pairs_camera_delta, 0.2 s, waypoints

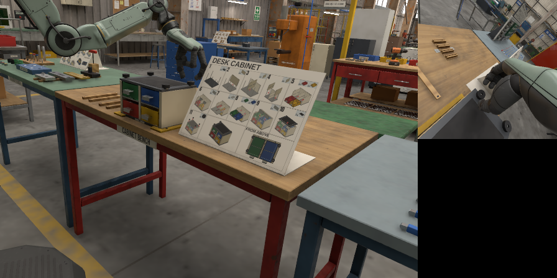R -68 -239 1177, -2 95 31, 92 14 -37, 44, tips 20 24 148, 31 87 150, 8 88 150, -13 48 80. Base. Camera 1233, 6 -94 -34

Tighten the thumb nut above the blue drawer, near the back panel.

position x=+0 y=+13 z=+6 rotation rx=+0.5 ry=-0.2 rz=-0.6 grip=+1 thumb thumb_x=+0 thumb_y=+0 thumb_z=+0 index index_x=+0 index_y=+1 index_z=+1 middle middle_x=+0 middle_y=+0 middle_z=+0 ring ring_x=+0 ring_y=+0 ring_z=+0 | base forward=+0 left=+0 turn_left=+0.0
